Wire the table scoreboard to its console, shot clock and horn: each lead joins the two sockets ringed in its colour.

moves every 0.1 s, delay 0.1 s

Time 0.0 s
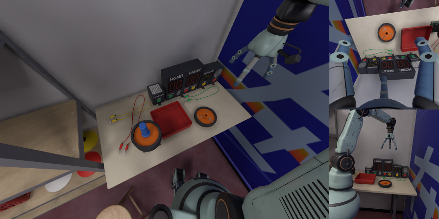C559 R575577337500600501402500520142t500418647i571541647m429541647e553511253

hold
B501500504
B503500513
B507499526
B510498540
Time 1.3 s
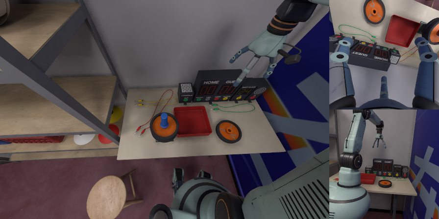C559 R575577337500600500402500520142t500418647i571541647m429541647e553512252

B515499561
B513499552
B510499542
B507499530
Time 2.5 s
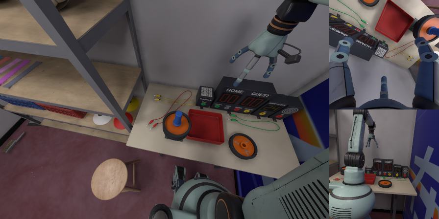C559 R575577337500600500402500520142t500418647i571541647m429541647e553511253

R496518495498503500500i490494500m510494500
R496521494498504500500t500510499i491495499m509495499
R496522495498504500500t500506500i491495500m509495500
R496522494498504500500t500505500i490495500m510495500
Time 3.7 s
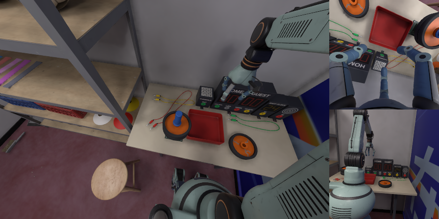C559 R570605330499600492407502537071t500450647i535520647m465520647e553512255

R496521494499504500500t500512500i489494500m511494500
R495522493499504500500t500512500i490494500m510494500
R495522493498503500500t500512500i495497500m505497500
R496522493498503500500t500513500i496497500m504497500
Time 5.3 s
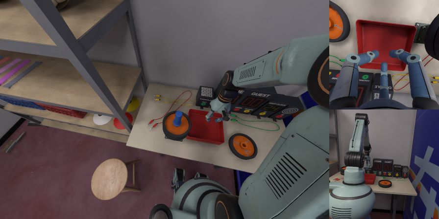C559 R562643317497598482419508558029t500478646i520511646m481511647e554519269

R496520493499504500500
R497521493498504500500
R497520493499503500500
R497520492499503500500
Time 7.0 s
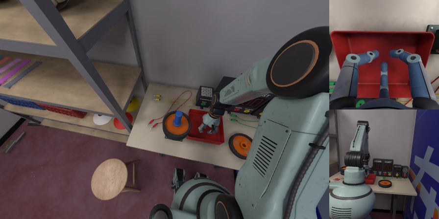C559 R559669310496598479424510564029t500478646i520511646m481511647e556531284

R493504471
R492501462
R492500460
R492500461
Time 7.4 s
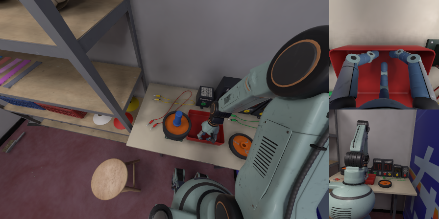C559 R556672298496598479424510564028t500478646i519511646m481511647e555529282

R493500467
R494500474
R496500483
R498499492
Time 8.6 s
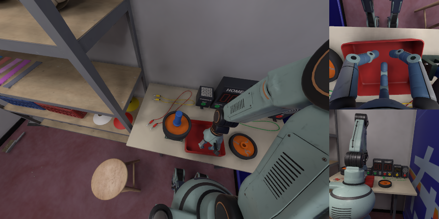C559 R554661286496598479424510564029t500478646i520511646m481511647e552518268

hold
hold
R507501505500503500500
R515501510500505501500
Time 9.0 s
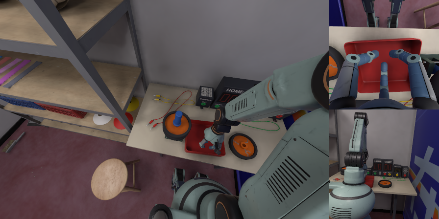C559 R554660286496598479424510564029t500478646i520511646m481511647e552518267

R524500515500507503500
R530500519500509504500
R534501521500511505500
R536501522500511505500
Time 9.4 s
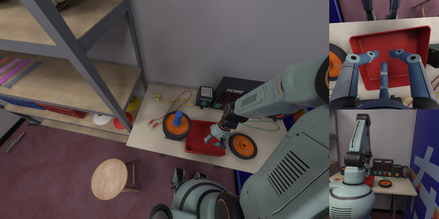C559 R563660292490597480431507572029t500478646i520511646m481511647e558520269

R537500522501511505500
R537500521502511506500
R536501520502510506500
R535501520502509506500
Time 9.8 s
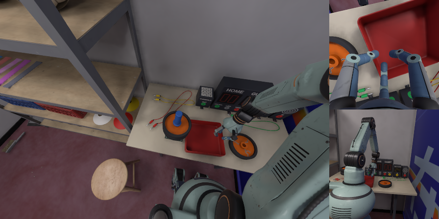C559 R579660301478596484443501582029t500478646i520511646m481511647e569525273

R535501520502509507500
R535502520502509507500
R536503521502509507500
R536503521503510508500
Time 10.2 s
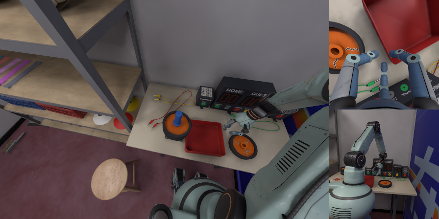C559 R594660310466594490455493589029t500478646i520511646m481511647e581532276

R535502521504511509500
R535502521504512509500
R535502520505512509500
R535502519506512509500
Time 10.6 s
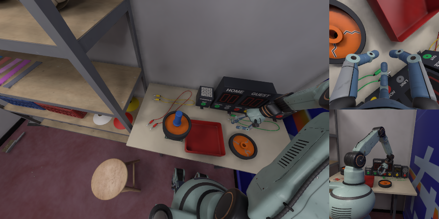C559 R609661319453588501471484594029t500478646i520511646m481511647e593543278

R533502517506511509500
R531502515506510509500
R527504512506509508500
R522506509505508506500
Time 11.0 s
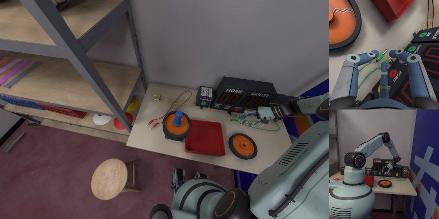C559 R625661328442579518492472596029t500478646i520511646m481511647e608558277

R514509507504505504500
R508511505503503503500
R502513503502502502500
R499512502
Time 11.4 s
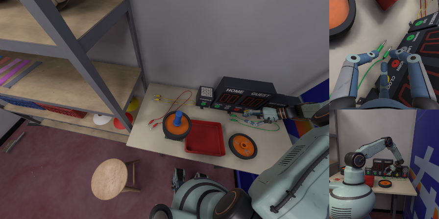C559 R630664331439575525499468595029t500478646i520511646m481511647e612564277

R498510501
R498506501
R499503501
hold
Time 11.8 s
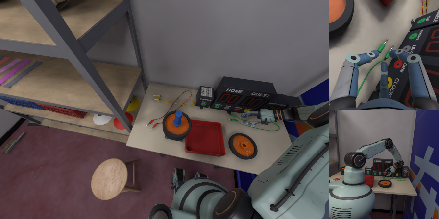C559 R630669331438574527501467594029t500478646i520511646m481511647e612567277

hold
hold
R492512504t500502499i497498499m504498498
R484524508t500511496i486493494m515492493
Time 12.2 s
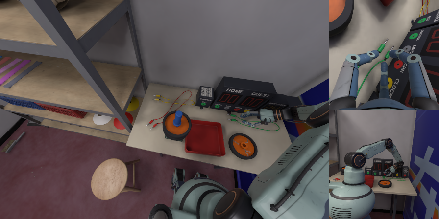C559 R629669332439574527501467594029t500478646i520511646m481511647e612567278

R482524509t500504499i494497498m506496498
R485518507t500512495i485492492m515491492
R490515504t500495503i506504504m493504504
R495512502
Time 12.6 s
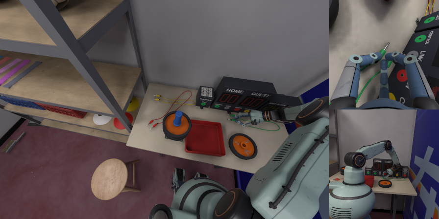C559 R622679335438574526500467594003t500488643i508505641m493504641e611571281

R498510501t500492504i509505505m487506506
R499507501t500494502m490503503
R500507501t500493503m493501502
Rt500492504m492501503
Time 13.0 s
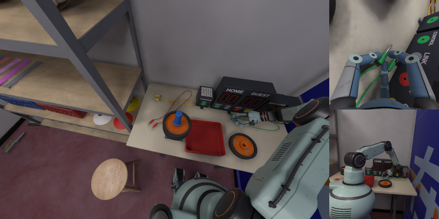C559 R622681336438574526501467594019t500484644i517510647m485511645e611573283

Rt500491504
Rt500490504m491501503
Rt500489505m490501503
Rt500494503i496497500m500497502
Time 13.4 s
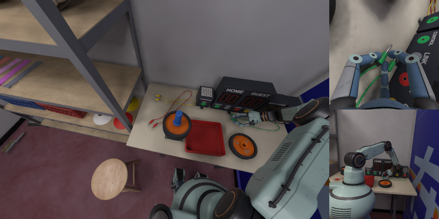C559 R622681336438574526501467594019t500484644i517510647m485511646e611573283

Rt500496502m501497501
Ri496498500m502497501
Rt500500501i496498498m501497499
Rt500503500i494497496m504495497
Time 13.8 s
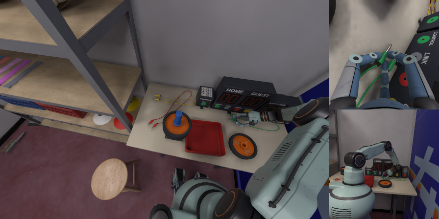C559 R622681336438574526501467594014t500485644i513507646m488510646e611573283

hold
hold
hold
R500498502
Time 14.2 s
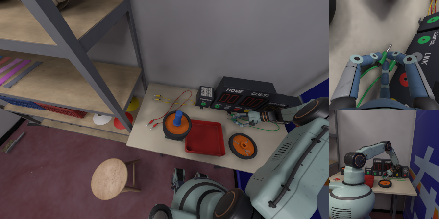C559 R622681335438574526501467594013t500487644i513508646m488510646e611574283

R499490502
R495479503501503501500
R489473504500508503500t500501500i500500501m502497499
R480478505499516506500
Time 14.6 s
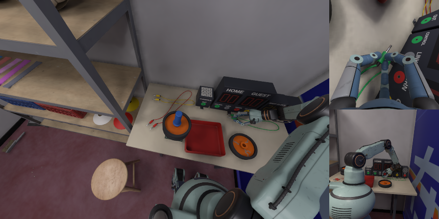C559 R620675336439573529504467594011t500485645i508505643m488509645e610569281

R472486507499523508500
R468492507498526509500t500503499m501497499
R466494507496528510500
R463493507495528511500
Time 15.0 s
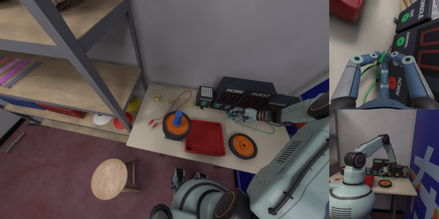C559 R608669340443567547539472587011t500484646i509505645m488509646e604557280

R460492508495528510500
R458492507495527510500
R458492506496526510500
R461493505496526510500
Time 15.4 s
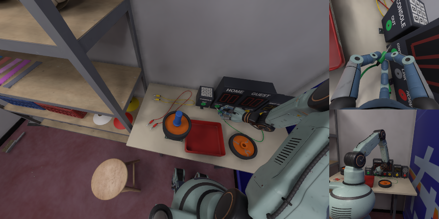C559 R591666344456564564575486565011t500484646i509505645m488509646e594547281

R464494504495525509500
R468493505495524509500
R470493505494525509500
R472495504494525508500
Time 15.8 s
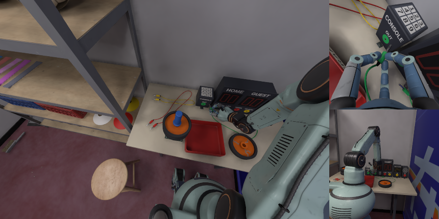C559 R576663346473563573594502533011t500484646i509505645m488509646e581540284

R474499502494523508500
R480507503495519507500
R487514505496514505500
R493518506498509503500
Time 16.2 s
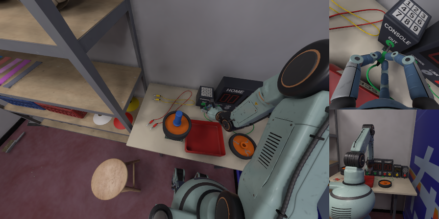C559 R567664348489567573599515502011t500484646i509505645m488509646e568536286

R498518506
R501511505
hold
R500500500
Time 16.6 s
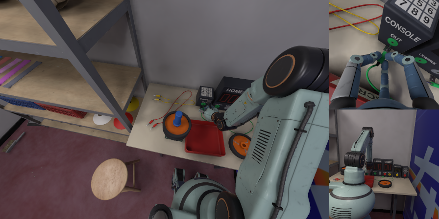C559 R566670350491568573599516496011t500484646i509505645m488509646e566542292

hold
hold
hold
R501503501502498500500
R502505502504495499500
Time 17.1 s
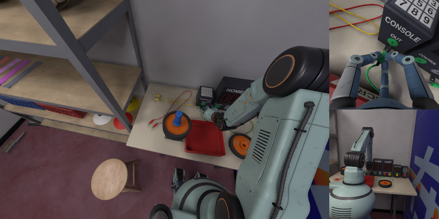C559 R566670350491568573599516497011t500484646i509505645m488509646e566542292

R503505503503495499500
R503503504502497500500
R502502505
R501500505
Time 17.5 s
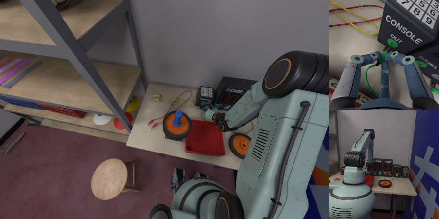C559 R567672351487565575599516503011t500484646i509505645m488509646e569545293

R500499505
R501500505
R501500505
R501500504
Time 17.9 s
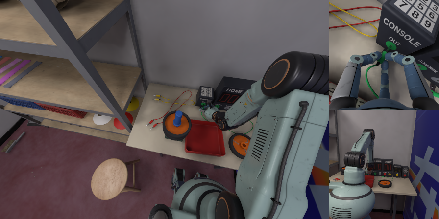C559 R567672354487565575599516503011t500484646i509505645m488509646e569546294

R501500504
R501500503
hold
hold
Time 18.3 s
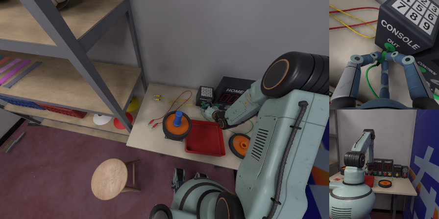C559 R568672355487565575599516503011t500484646i509505645m488509646e569546294

R499503501t500502499m501498499
R497506502t500501500m501499500
R497507501500499500500t500499500i501501500m499501500
R498507500500498500500t500496500i503502500m497502500
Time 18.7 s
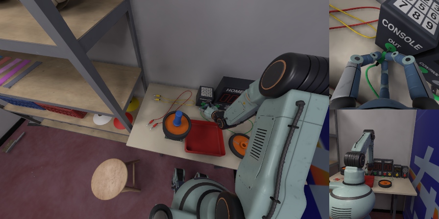C559 R567673356487564576599516503012t500484646i510506645m488509646e569547295

R497508499499495500500t500494500i503502500m495502500
R496507496498493500500t500494500i506503501m495502500
R497504493498492500500i505502501m496501501
R497503491498492500500t500499501i504501501m497500501
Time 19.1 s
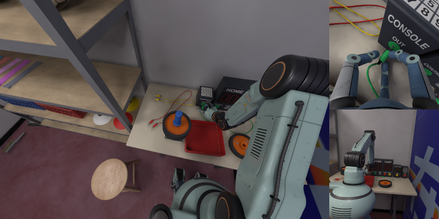C559 R566675354482565574598515510027t500478646i519512646m483512646e571549295

R498502491498493500500i502499500
R498501493
R499500495i495495498
R499499497i492494497
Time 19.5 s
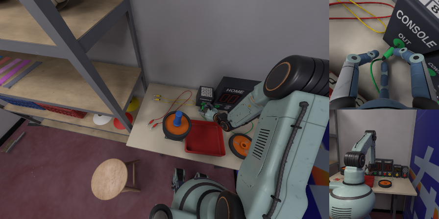C559 R565676351477566571597516517035t500478647i528517649m481511647e573548294

Ri490492497
Ri489492496
Ri496498499
Ri500501501
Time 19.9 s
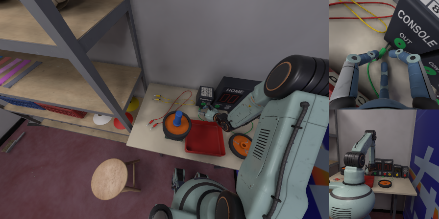C559 R565675351476566571597516518027t500478647i518509645m481511647e573548294

Ri502502501
hold
R500502500t500506499i496498500m504497500
R500505501i496498500
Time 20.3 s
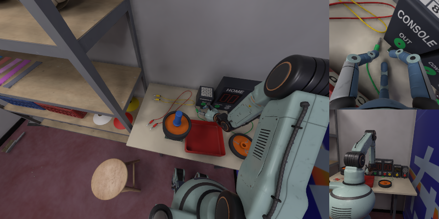C559 R565675351477566571597516517028t500478647i519511646m481511647e573548294

R500507501t500506500i496498500m504497500
R500508501t500504500i496498500m505497500
R501508501t500504500i496498500m505498500
R501508502t500505500i496498500m505497500
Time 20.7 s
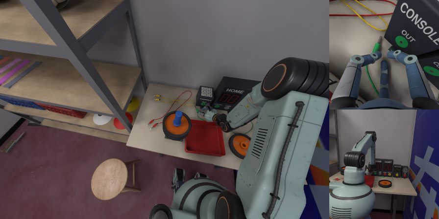C559 R565678351476566571597516518015t500485646i514508647m486508647e573550296

R500507501t500504500i496498500m505497500
Rt500505500i496498500m503498500
Rt500505500i496498500m503498500
Rt500505500i495497500m504497500
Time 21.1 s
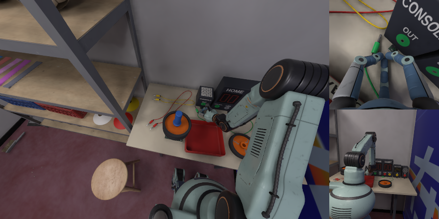C559 R566680351477567570597516517003t500491647i510506647m493505646e574552297

Rt500504500i495497500
Ri495497500
Rt500506498i494497497m506496497
Rt500507497i494496496m507496496
Rt500506497i494497496
hold
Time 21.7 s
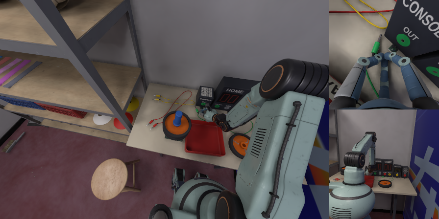C559 R565680351477568570597516517000t500494648i507504648m494504648e573552297

Rt500506497
Rm507495496
R501497501t500505497m506496496
R502490501
R503486501502500500500
R503485502
R503490504
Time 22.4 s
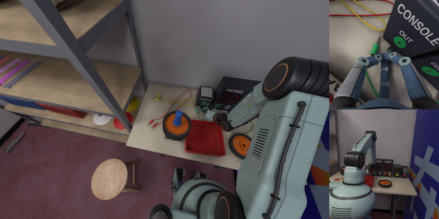C559 R566677352477567571597516518000t500493647i507504647m494504647e573549295

R502496507i494496497m506496497
R502499508
R502500508
R502500508t500504498
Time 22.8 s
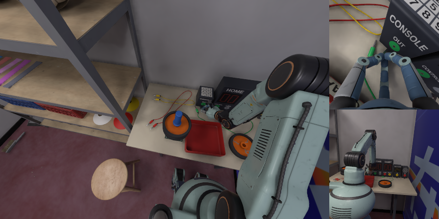C559 R567674354476567571597515518000t500493647i507504648m494504648e573547294

R502500508m506497497
R502500508
R502500508
R501500505
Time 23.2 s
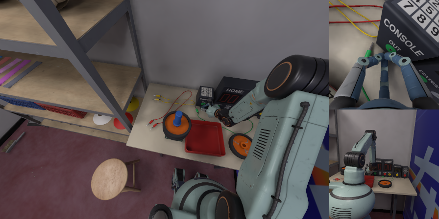C559 R568674358476566571597516518000t500493647i507504648m494504648e573548294

hold
Rt500504497
hold
Rm505497497
Rt500501498i497498497m502499497
Rt500493500i505503499m494504499
Rt500485500i512507499m487508500
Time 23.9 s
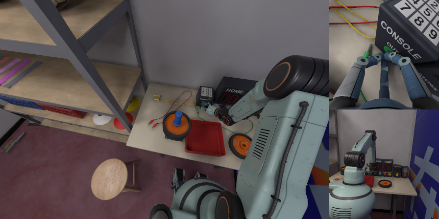C559 R568674359476566571597516518000t500492647i507504647m494504647e573548294

Rt500485500i512507500m486509500
Ri511507501m490506501
Ri511507502
Ri512507503m499500500
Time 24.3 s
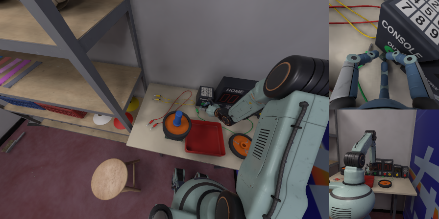C559 R568674359476566571597516518023t500477646i512507644m481512647e573548295

Rt500501501i513508504
Rt500501500i514508504
R501499502t500501500i515509504
R501499502i515509504m500499500
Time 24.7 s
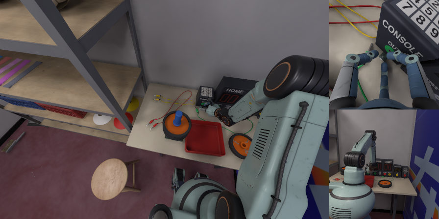C559 R568674358477566571597515518025t500477647i514508644m480512647e573548295

R501499502i516509504
R500499499i516509504
R499499496i516509504
R499499493i514508504
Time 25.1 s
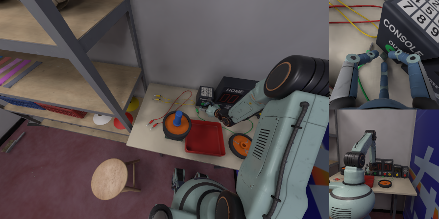C559 R568674357477566571597515518029t500477646i518511646m480511647e573548294

R498499492
R498499491i505503502
R498499490i493496499
R498499489i489494497
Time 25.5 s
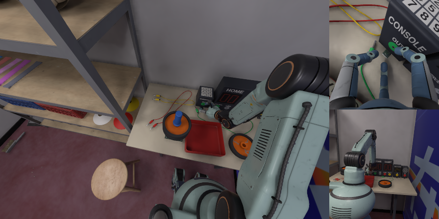C559 R567674354477566571597515518038t500477646i531518650m480511647e573547293

R497499489i490494497
R498499493
Ri497498499
R500500500
